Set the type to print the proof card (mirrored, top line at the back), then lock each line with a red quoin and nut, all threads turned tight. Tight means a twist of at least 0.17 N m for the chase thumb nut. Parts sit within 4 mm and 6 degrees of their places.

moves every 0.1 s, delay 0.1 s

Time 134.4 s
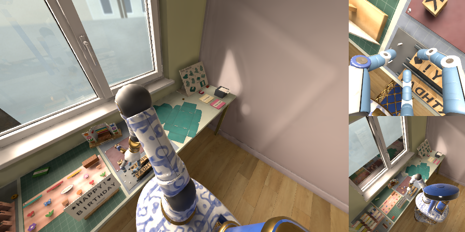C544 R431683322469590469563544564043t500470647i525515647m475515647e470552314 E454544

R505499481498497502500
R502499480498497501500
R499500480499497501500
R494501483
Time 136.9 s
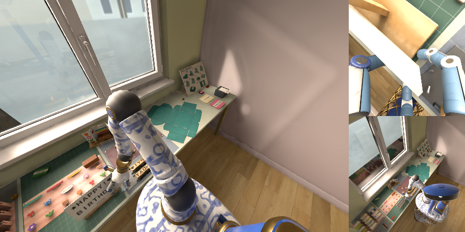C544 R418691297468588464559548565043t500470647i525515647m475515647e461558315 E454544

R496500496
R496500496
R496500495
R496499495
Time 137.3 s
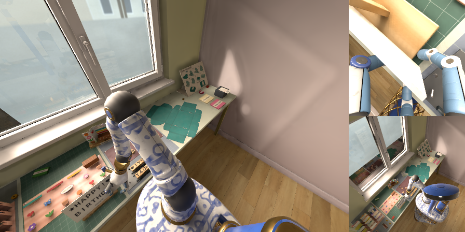C544 R416691295468588464559548565044t500470647i525515647m475515647e460558315 E454544

R496499496
R496500496
R496500496
R496500496i500498499
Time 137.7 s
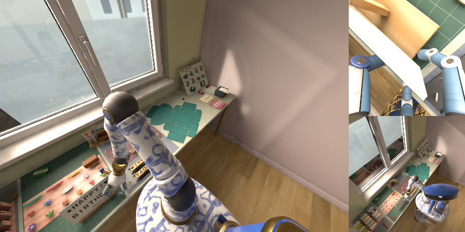C544 R415691293468588464559548565044t500470647i525515647m475515647e459558314 E454544

R496500496
R496500496
R495499496
R495499496
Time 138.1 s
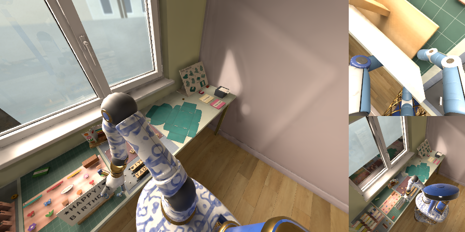C544 R413691292468588464559548565043t500470647i525515646m475515647e458558313 E454544

R497500496i501499500
R498500498
Ri501499501
R500500500
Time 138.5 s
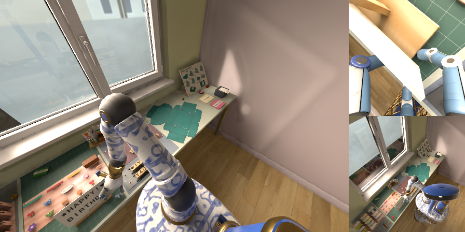C544 R411691290468588464559548565043t500470647i526514646m475515647e457558312 E454544

hold
Ri499500500
Ri499501500
R501500502
R504500504
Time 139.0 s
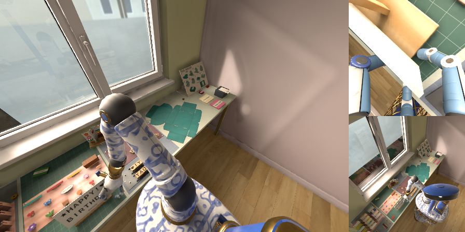C544 R411691290468588464559548565044t500470647i526514647m475515647e457559313 E454544

R508499506
R511498508
R515496506
R519493501
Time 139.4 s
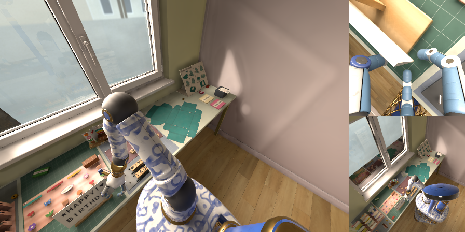C544 R414691293468588464559548565044t500470647i526515647m475515647e459558314 E454544

R520489495
R519487489
R513488482
R506490478501500499500
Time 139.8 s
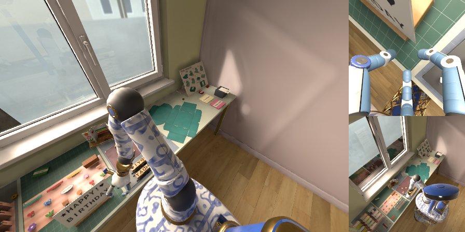C544 R422687291468588464559548565044t500470647i526515647m475515647e465553311 E454544

R493493471503499497500
R478496463505499495500
R465499458507499494500
R459500456507499494500
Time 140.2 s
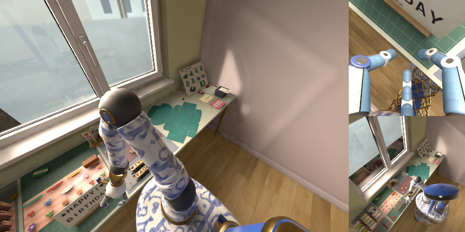C544 R419683279472590468560543567044t500470647i526515647m475515647e463549302 E454544

R456500454507499494500e473505434
R456499452508500494500e477510429
R455499452508500494500
R453500452508499493500
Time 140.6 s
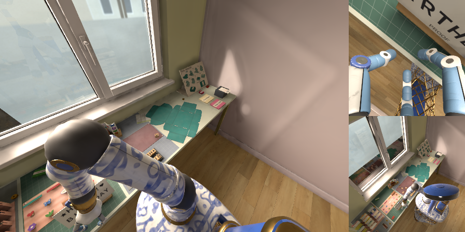C544 R401684260481596478562529573044t500470647i526515647m475515647e452552276 E454544

R451502453509499493500
R447503455509500494500
R445504460508500494500
R445506466508500495500
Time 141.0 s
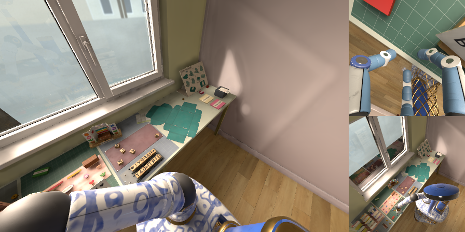C544 R379685241492599490564513576044t500470647i526515647m475515647e443566248 E454544

R451507475506500496500
R463507486504500497500
R475506496502500499500
R486504502
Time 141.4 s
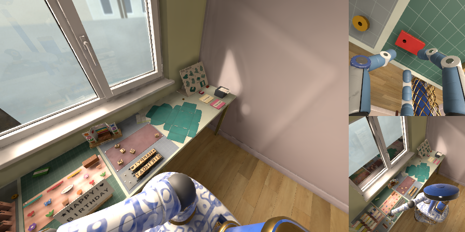C544 R359687230500600500563500577044t500470647i526515647m475515647e432589240 E454544

R494502503
hold
hold
hold
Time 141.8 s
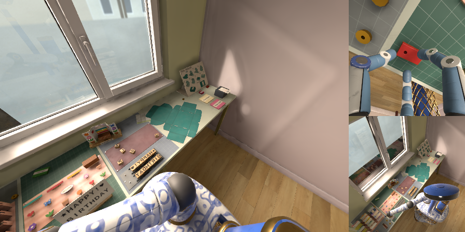C544 R355689231500600501563499577044t500470647i526515647m475515647e429594241 E454544

R498501501
R497503501500499500500
R497505501
R497506500
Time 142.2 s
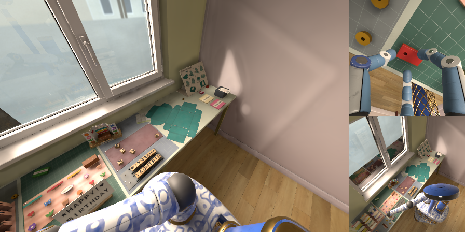C544 R354689231500600500563500578044t500470647i526515647m475515647e429595241 E454544

R498508500
R500509500
R500507500
R500505500t500504500i497498500m502498500
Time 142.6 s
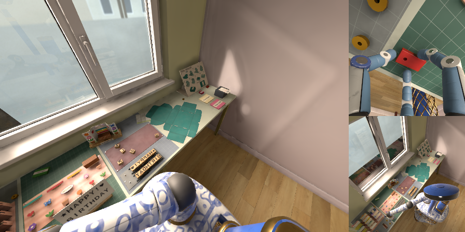C544 R353693231500600501563499578044t500470647i526515647m475515647e428597241 E454544

R500503500t500506500i495497500m507496500
Rt500506500m509495500
Rt500506500i495497500m504497500
Rt500502499i497499499m501499499
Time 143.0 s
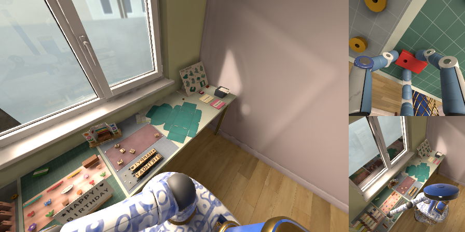C544 R353694231500600500563500578034t500475647i522513647m479512647e428598241 E454544

Rt500506497i491495496m507496496
Rt500510495i485492493m514493493
Rt500509496i487493494m513494494
Rt500508497
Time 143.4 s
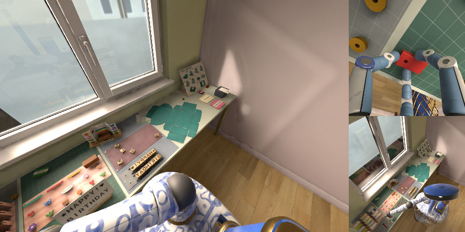C544 R353694231500600500563500578031t500477646i521512647m479511646e428598241 E454544

hold
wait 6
R500499500
R500494500
R500487500
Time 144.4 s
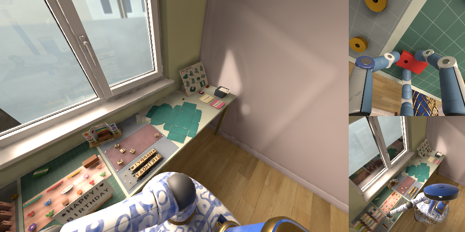C544 R353694231500600500563500578031t500478646i521512647m480511646e428598241 E454544

R501478500
R501469501
R502462502
R503458505i487494494m513495495
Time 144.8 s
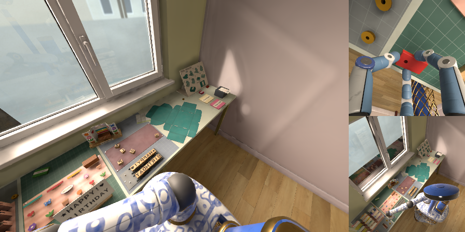C544 R354683231500600500563500578031t500478646i521512647m480511646e429593242 E454544

R512457515t500509497i485493493m515495494
R522459527500501499500t500510496i484493492m516494493
R531463539t500511496i482492492m518492492
R538469547500502499500
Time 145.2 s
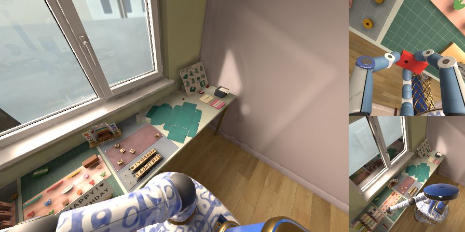C544 R360665239500600500563500577030t500478646i521512646m480512646e436577244 E454544

R542479552
R542488553500502499500i482492491
R542495553501502499500
R542499553501502499500
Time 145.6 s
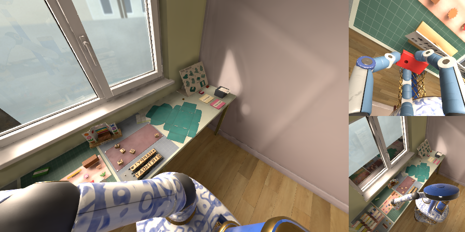C544 R378657261500600499566501575030t500479646i521512646m480512646e449558253 E454544

R543500553501502499500
R542500553501502499500
R542500553500502499500
R542501553500502499500
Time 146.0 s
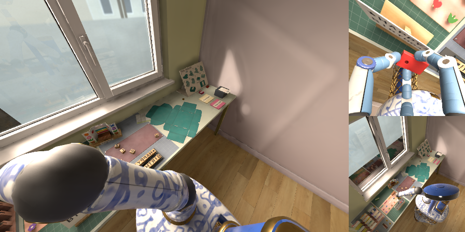C544 R396657283500600500568500574028t500480645i520511646m480511646e460548263 E454544

R542501553501502499500t500507497i481493492m519494492
R541500552501502499500
R536500547
R531502539500502500500
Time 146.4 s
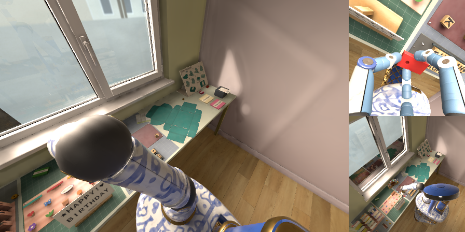C544 R415657305500600500570500572028t500481645i520511646m480511646e468542273 E454544

R520509525
R510517513i481494491m520494491e488506501
R503526505501500499500t500505498i483495493m517496493e478510499
R501533501t500502499i486497494m515497494
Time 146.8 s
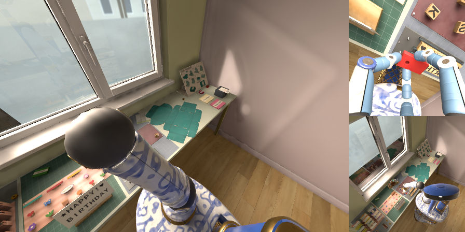C544 R422662315500600499571501570028t500481645i520511646m480511646e468542277 E454544

R500536500t500504498i484496493m517496493
R500537500t500505498i481495492m519495492
R500534500t500507497i480494491m520494491
R500529500
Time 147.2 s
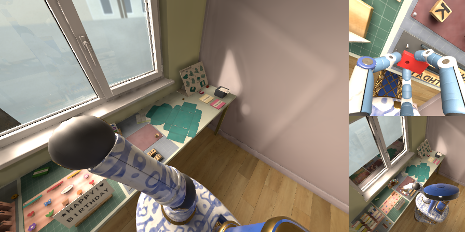C544 R422678315501600500571499570028t500480645i521511646m480511646e457549279 E454544

R500519500i480495491m520495491
R500510500
R500504500t500503499i483496493m517496493
Rt500501500i485498495m514498495
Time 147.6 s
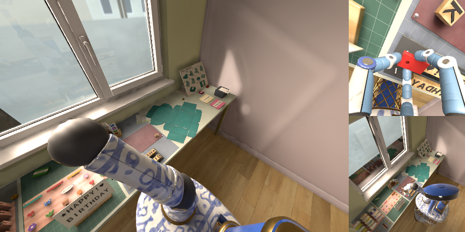C544 R422686315501600500571500570028t500481645i521512646m480512646e450553282 E454544

Ri485497494m515498494
Ri483497493m516496493
hold
R500500500
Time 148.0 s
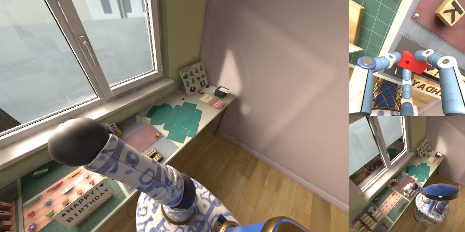C544 R422686315500600500571500570029t500480646i521512646m480511646e450553283 E454544

R500502500
R499503501
R499504501
R500505501
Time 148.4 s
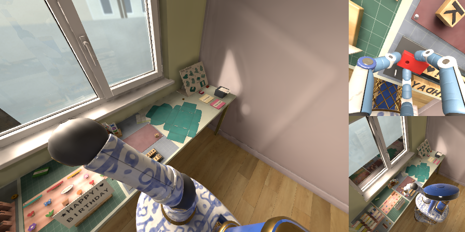C544 R422687315500600500571500570029t500480646i521512646m480511646e450554283 E454544

R500505500
R500505500
R500505500
R500505500
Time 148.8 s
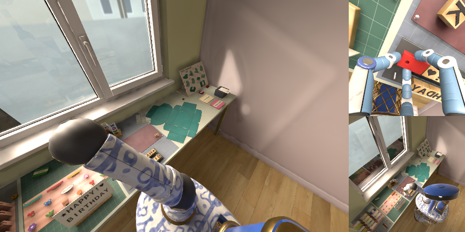C544 R422690315501600500571500570029t500480646i521512646m480511646e448555284 E454544

R500505500
R500504500
R500504500
R500503500
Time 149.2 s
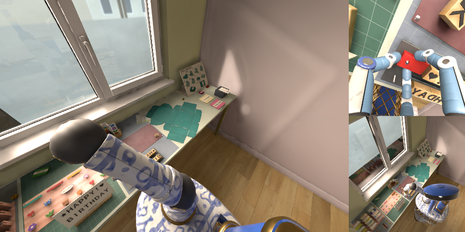C544 R422692315500600500571500570029t500480646i521512646m480511646e447557285 E454544

R500502500
Rm516497493
Ri485497494
Rt500502499
hold
Rt500501499i489497495m512497495
Rt500501500i496499499m504499499
R500499500t500499500i500501500m499500500
Rt500499500i501501500m499501500
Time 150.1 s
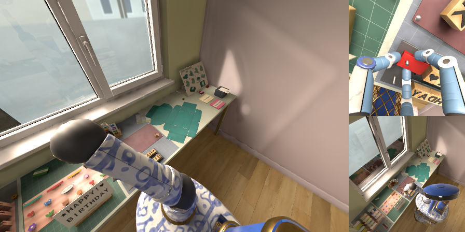C544 R422693315500600500571500570029t500479646i521511646m480511646e446557285 E454544

Rt500498500i501501500m499501500
Rt500497500i502501500m499502500
R500498500t500494500i504503500m496503500
R500491500500501500500t500494500
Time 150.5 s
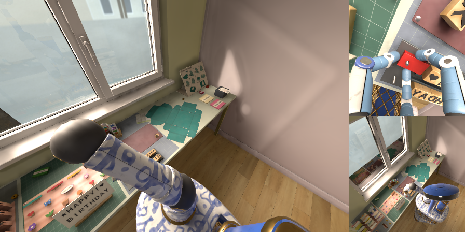C544 R422692315500600500571500570035t500476646i523513646m477513646e446557285 E454544

R501482500i502502500m498501500
R501473500
R500466500
R500461500
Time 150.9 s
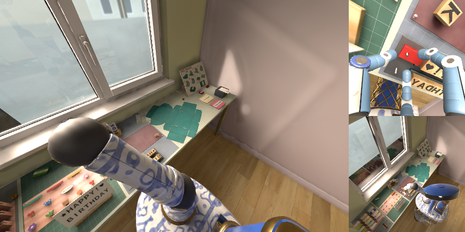C544 R422683315500600500572500570043t500471646i526515646m475514646e451553282 E454544

R501458500
R501458501500499499500
R502459503500497499500
R507464512500488500500
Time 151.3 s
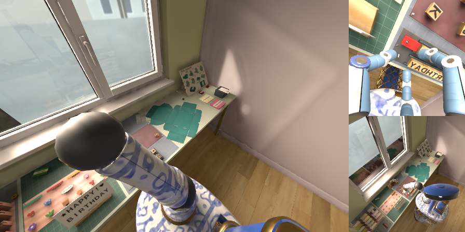C544 R422665316500600500571500571043t500471646i526515646m475514646e463545277 E454544

R515470523500477500500
R524480537500464500500
R531490548500452500500m500501500
R535496555501446500500
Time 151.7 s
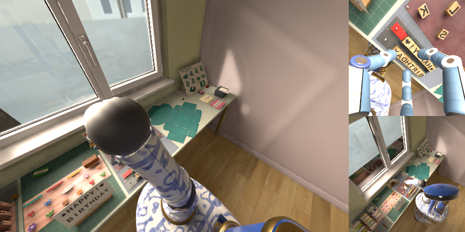C544 R430654328499600500536500593043t500471646i526515646m475514646e475540281 E454544

R536499558501444499500
R537500559501443499500
R536500561501443500500
R536500562501443500500
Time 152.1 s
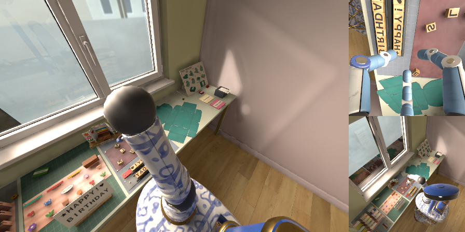C544 R447653352500600500455500589043t500471646i526515646m475515646e476541292 E454544

R535500563501443500500
R533500564501443500500
R532500565501442500500
R531500565501442500500
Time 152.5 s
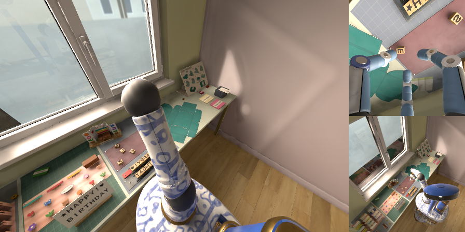C544 R462653380499600499403500525043t500471646i526515646m475515646e477546309 E454544

R530500565501443500500
R529500564501443500500
R527500563502444500500
R523500558502448501500e517538541
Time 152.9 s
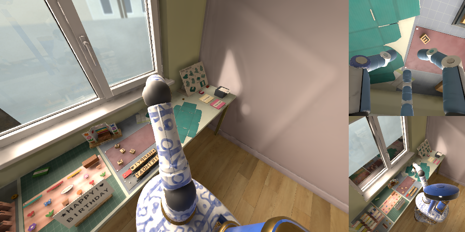C544 R476653407500600498418499443043t500471646i526515646m475515646e484558330 E454544

R519501550501455501500
R512504534501469500500
R506509519501482500500
R501514508502492500500
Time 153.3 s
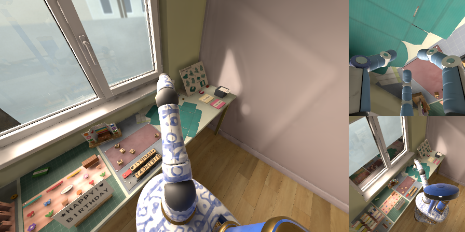C544 R484654425500600499461499408043t500471646i526515646m475515646e491573345 E454544

R499519502
R499519500
R499516500500500500500
R499510500
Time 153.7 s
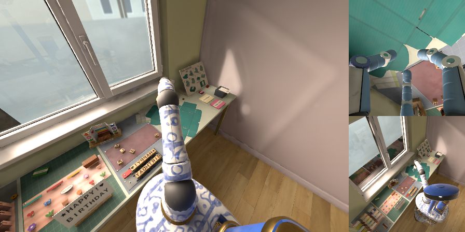C544 R484662426500600500465500406043t500471646i526515646m475515646e491577348 E454544

hold
R500500500
R500500500
hold
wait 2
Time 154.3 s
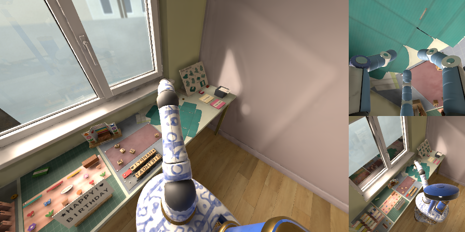C544 R484664426500600500465500406043t500471646i526515646m475515646e491578348 E454544

B500498500
B500494500
B500490500
B500486500
B500482500
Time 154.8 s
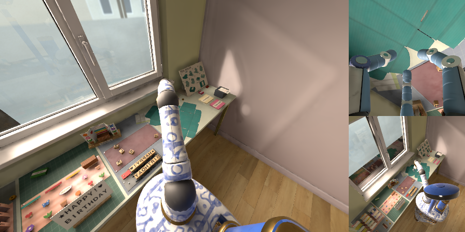C544 R484664426500600500465500406043t500471646i526515646m475515646e491578348 E454544

B500478500
B500474500
B500470500
B500467500
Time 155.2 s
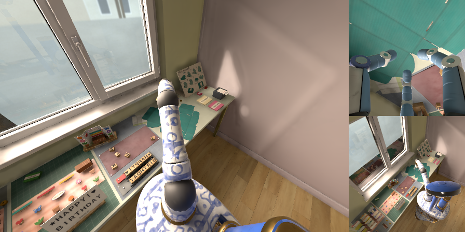C544 R484664426500600500465500406043t500471646i526515646m475515646e491578348 E454544

B500463500
B500460501
B500457501
B500455500
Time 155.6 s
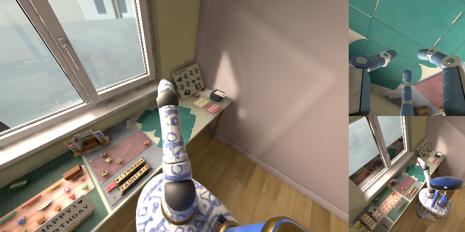C544 R484664426500600500465500406043t500471646i526515646m475515646e491578348 E454544

B500452500
B500449500
B500447500
B500446500
